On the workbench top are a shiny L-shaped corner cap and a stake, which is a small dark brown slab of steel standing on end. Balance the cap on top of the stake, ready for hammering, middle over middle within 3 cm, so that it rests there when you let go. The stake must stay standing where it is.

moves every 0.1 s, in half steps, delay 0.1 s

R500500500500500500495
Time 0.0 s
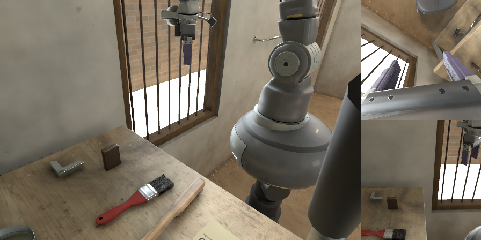C530 R507559469500600500501500400094e563454427

R484506485499498501500
R460516464500494503490
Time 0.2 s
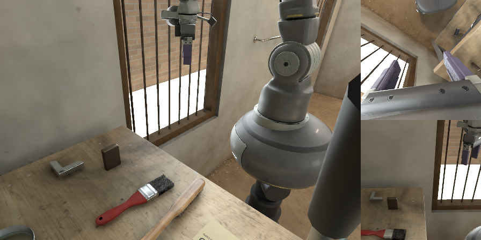C530 R506559469500600500501500400094e563454427

R434526442499490504500
R418534429497486506485
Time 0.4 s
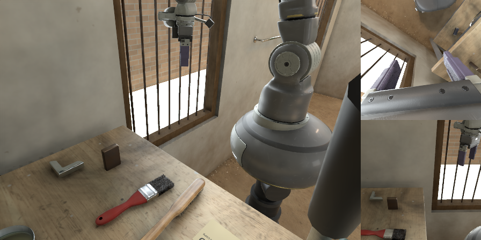C530 R501561464499600500504500400084e560454427

R411536422496484510500
R408538419496482510495
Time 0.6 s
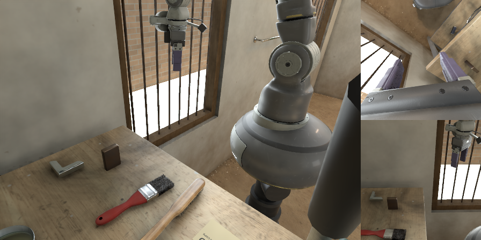C530 R495564459498600499508499400079e558455428

R408538416496480513500
R408540416496478513495
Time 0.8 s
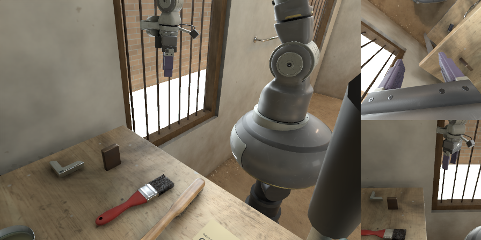C530 R485568449494600497515498401074e551457429

R408540419495476514500
R408540419495476514496
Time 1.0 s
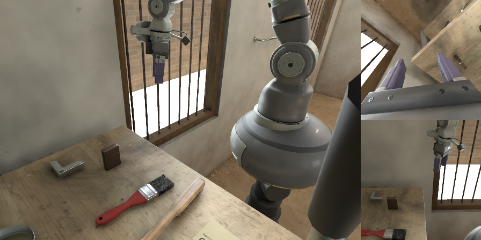C530 R476572442491599495523497403069e545460430

R408540419495474514500
R408540419495474514495
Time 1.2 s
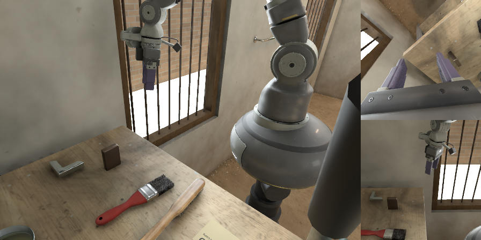C530 R470575437488599493528497404065e542461430

R408542419493474516500
R408542419493474516495
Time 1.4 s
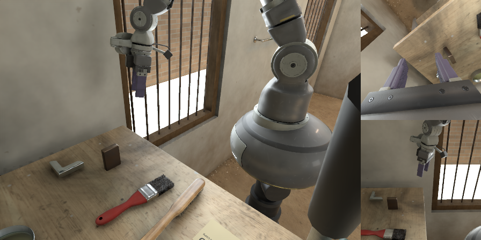C530 R460580427484598489538496408060e533466431

R410544418493474516500
R411544419495474514497
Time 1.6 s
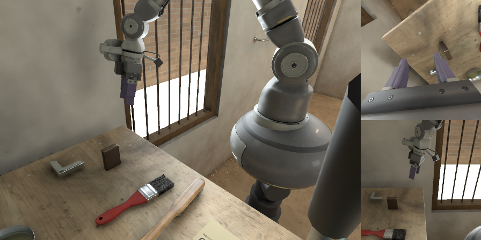C530 R452584420481597486546496411055e527471431

R411548419495476514500
R411550422495476514500
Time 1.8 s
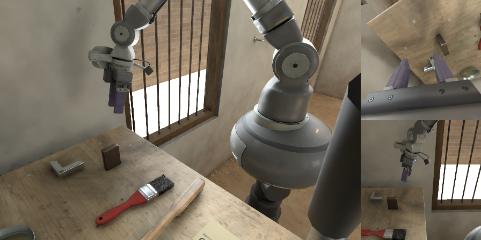C530 R446587414480597484551496414052e523473430

R413552423495478514500
R414554422495478514500
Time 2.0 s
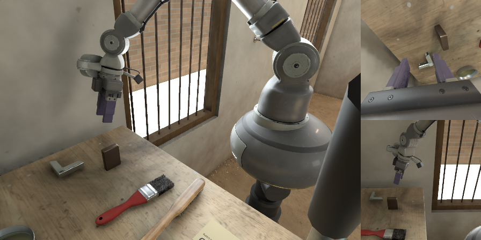C530 R436593405477595480559497419052e514483429

R417558425496480513500
R420564428495482511500
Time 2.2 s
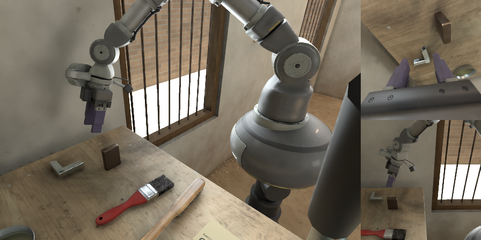C530 R429598398475594477564498423052e508490427

R430568437496486510500
R443572450497488509500
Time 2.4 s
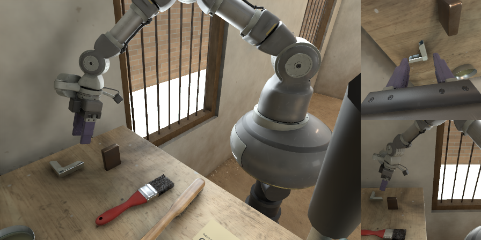C530 R422604392474593474568498427052e502498425

R464556468499492507500
R481532485
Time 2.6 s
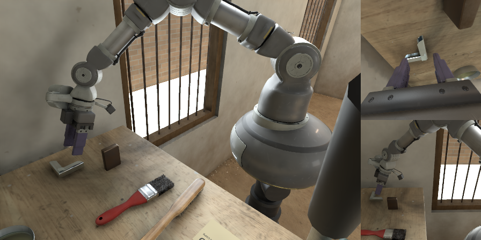C530 R419609389474593473570499429052e500502424

R494508497
hold
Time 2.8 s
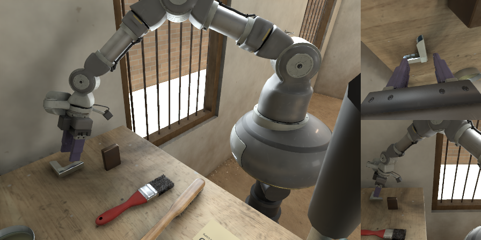C530 R417612387473592473571500429052e498506423

hold
R501502501
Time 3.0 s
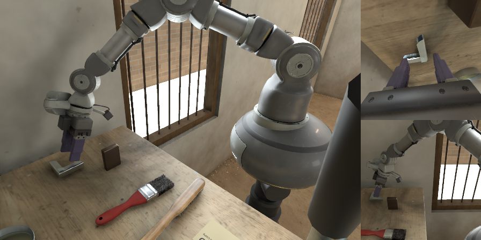C530 R417612387472592473571500429052e498506423

R507518498
R510536496
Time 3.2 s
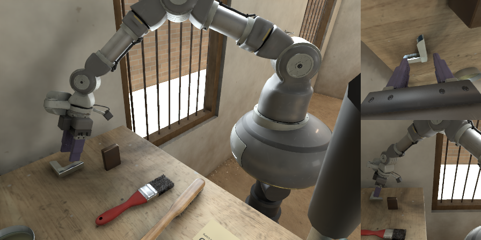C530 R417612388472592472571500429052e498506423

R504546490500498500500
R496544490
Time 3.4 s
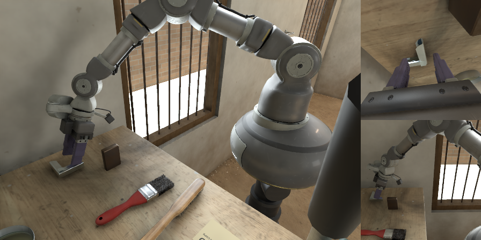C530 R418616387472592472571500429052e497507423

R493534490
R493526493
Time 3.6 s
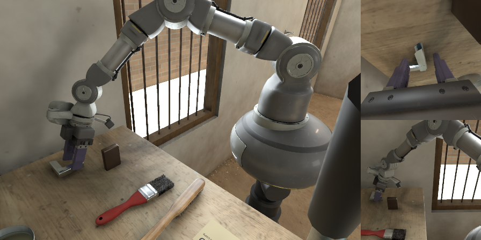C530 R418620386473592472571500430052e495512422

R496514496
hold
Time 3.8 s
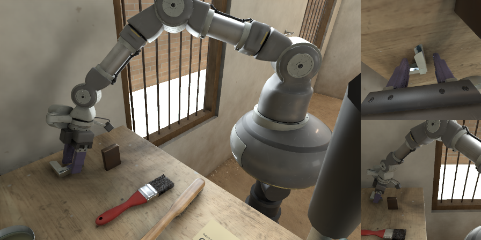C530 R417622385473592472571500430052e495514422

hold
R501498499499500501460
R500498500499500501460
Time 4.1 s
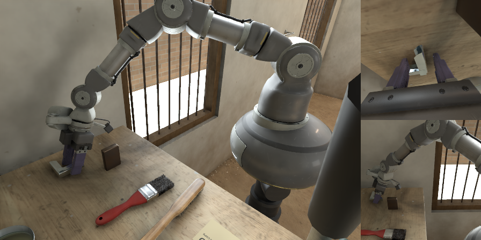C530 R417622385473592472571500430052e495514422

R500498500500500500460
R500500500500500500460
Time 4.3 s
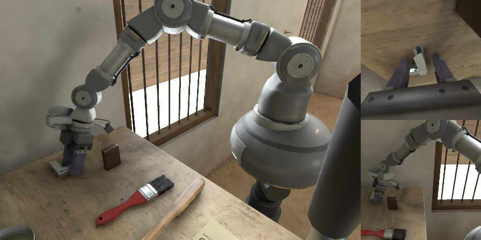C530 R417622385472592472571500430030e495514422

hold
hold
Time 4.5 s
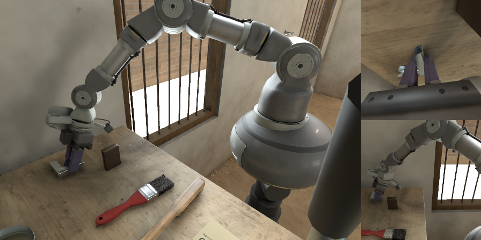C530 R417622385472592472571500430018e495514422

hold
hold
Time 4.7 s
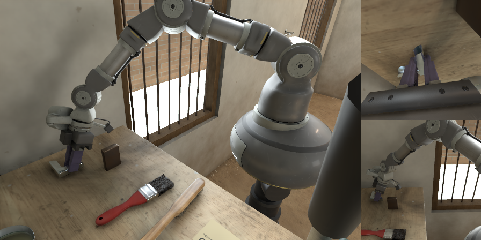C530 R417622385472592472571500430017e495514422

hold
hold
R504476501
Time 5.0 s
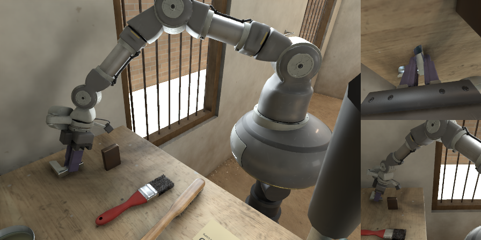C530 R417622385472592472571500430017e495514422

R510448501501496499500
R526414505501486499500
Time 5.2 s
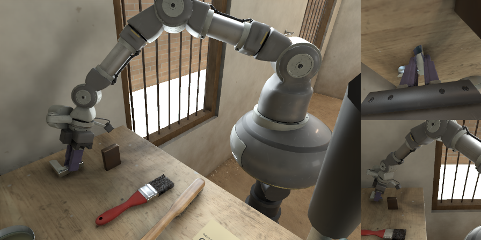C530 R418619385472592472572500430017e496511422

R545400508501474499500
R572404515500464500500
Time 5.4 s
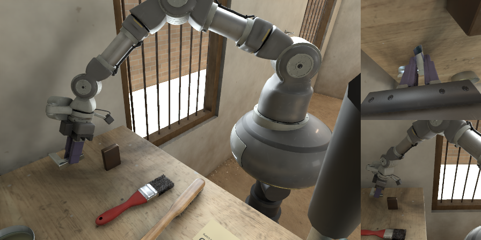C530 R421610386474592471576501435017e499504425

R595418520499458499500
R613442524499456499500
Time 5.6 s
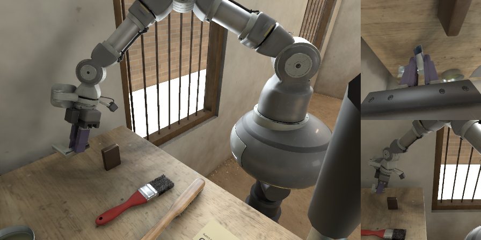C530 R429602388477592468583501445017e504496430

R618462525500458497500
R606486523500466497500
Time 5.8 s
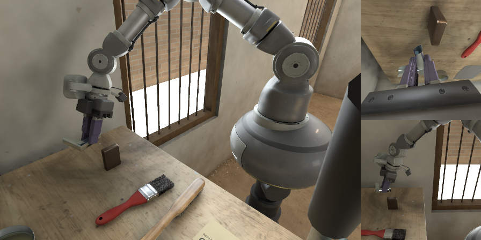C530 R439598390482592465590502456017e510490436

R585500519500476497500
R551506511
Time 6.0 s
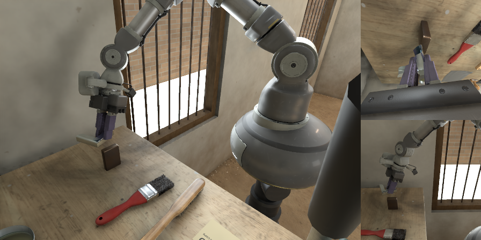C530 R446597392484592464593501463017e512488438

R524502504
hold
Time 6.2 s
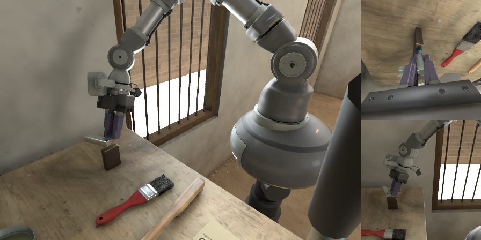C530 R450598393486592464594501466017e514487441

hold
hold
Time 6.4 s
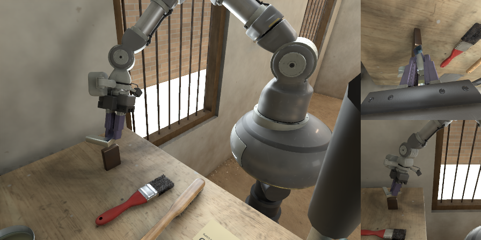C530 R450598393487592464594500466017e515487441

R501510501499500499500
R501522501496500499500
R501526504
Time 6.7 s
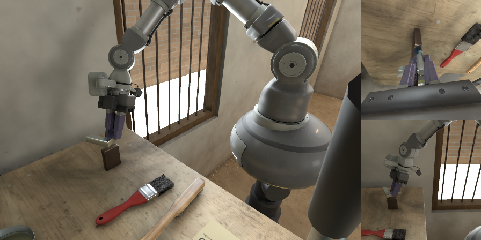C530 R451599393487592463594500466017e514488442

R500522503
R501516501
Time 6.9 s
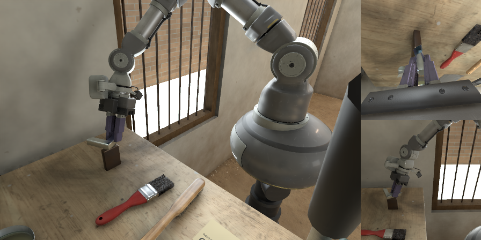C530 R451602393487592462594499466017e513490443

R501512499
hold
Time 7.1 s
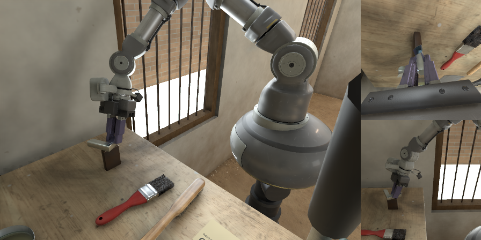C530 R451603393487592462594499466017e512491443

hold
hold
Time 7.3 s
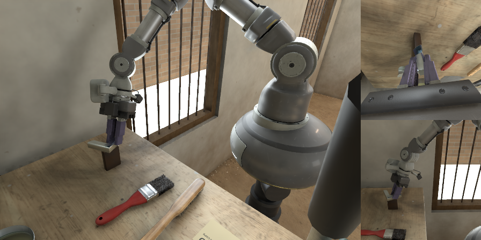C530 R451603393487592462594499466017e512491443

R500502500500500500534
hold
hold
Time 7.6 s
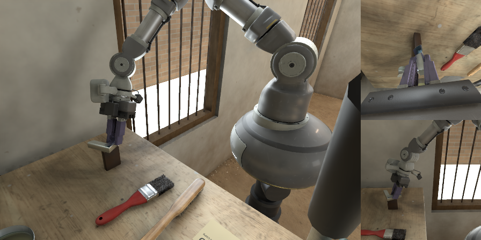C530 R451604393487592462594499466019e512491443

hold
R500498500
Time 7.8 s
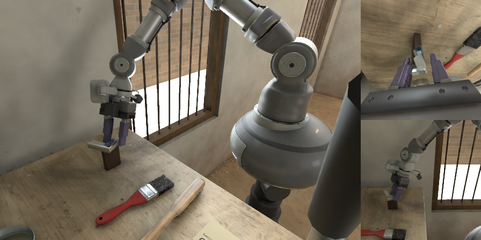C530 R451604393487592462594499466050e512491443

hold
R501488504
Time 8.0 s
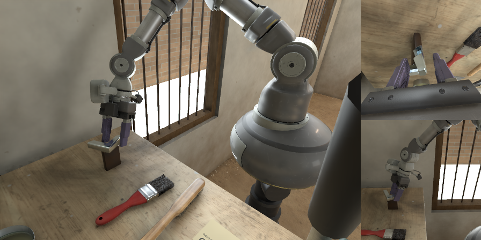C530 R451604393487592462594499466051e512491443

R506472511501500501500
R509446520
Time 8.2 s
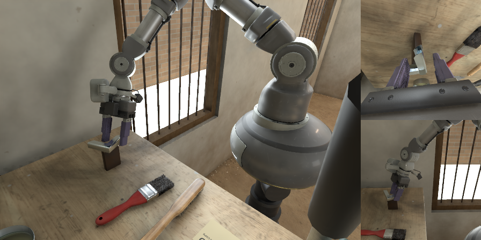C530 R451603394487592462594499466051e512491443

R510420527
R512408528
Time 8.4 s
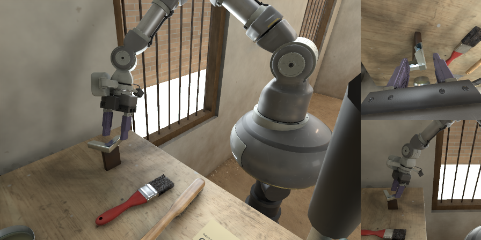C530 R451598396486592463594500466051e515488444

R510406524
R509426517
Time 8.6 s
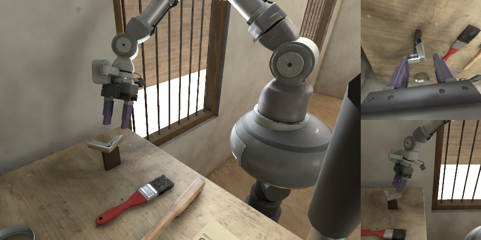C530 R452589398486592463594500466051e520483445

R503458508
hold
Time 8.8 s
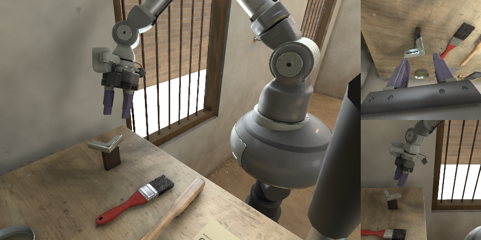C530 R453582400486592463594500466051e524479445

hold
hold
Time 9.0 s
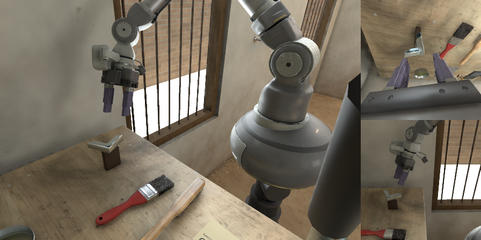C530 R453582400486592463594500466051e525478445

hold
hold
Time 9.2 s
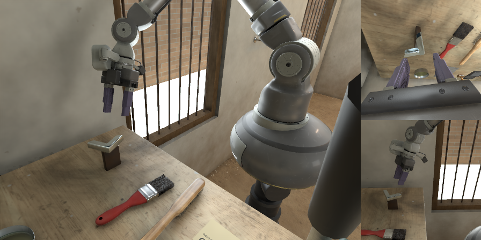C530 R453582400487592463594500466051e525478446

hold
hold
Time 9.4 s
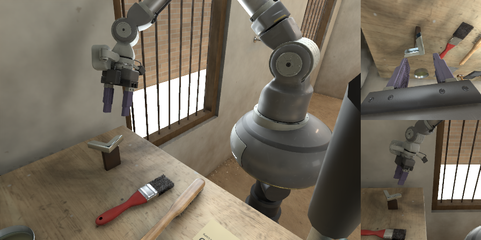C530 R453582400487592463594500466051e525478446

hold
hold
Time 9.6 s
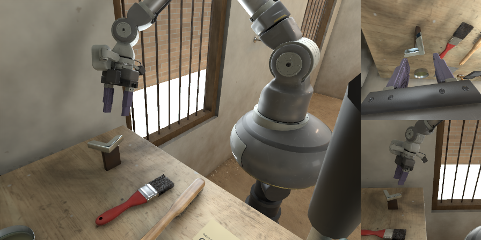C530 R453582400487592463594500466051e525478446

hold
hold
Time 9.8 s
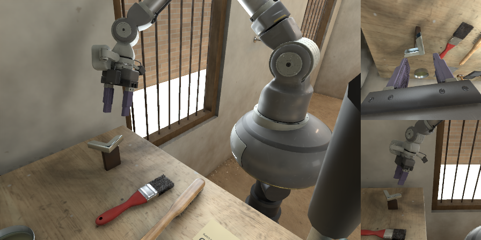C530 R453582400487592463594500466051e525478446

done
